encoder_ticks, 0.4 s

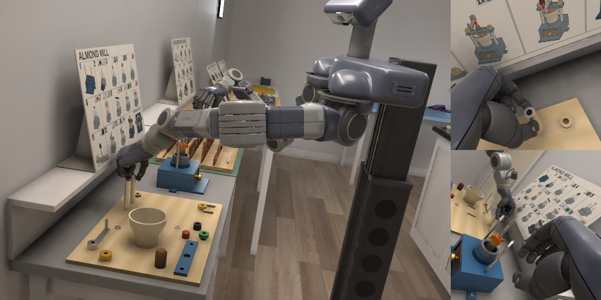R joints 58 48 -28 84 98 -102 -58, 471 -282 217, 22 48 -85, 31 79 53, 20, tips 15 30 124, 21 64 125, 4 64 125, -12 65 122, -28 67 109. L joints 39 90 -105 86 63 -40 74, 606 113 96, 2 -34 -94, -100 -8 1, 6, tips 15 -32 124, 15 -62 126, 6 -44 74, -10 -40 66, -22 -39 60. Torso joints 591. Base. Camera 272 1210 549, 7 -95 -29, -99 -11 13
2707,2589,1731,3006,3161,883,1385,20,15,30,124,21,64,125,4,64,125,-12,65,122,-28,67,109,2492,3071,850,3028,2767,1591,2893,6,15,-32,124,15,-62,126,6,-44,74,-10,-40,66,-22,-39,60,591,0,0,2048

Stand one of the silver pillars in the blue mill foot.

2707,2589,1731,3005,3161,883,1385,20,15,29,124,21,64,125,4,65,125,-12,65,122,-28,67,109,2492,3071,850,3028,2767,1591,2893,0,16,-38,123,17,-54,124,6,-44,73,-10,-40,64,-21,-39,58,591,0,0,2048
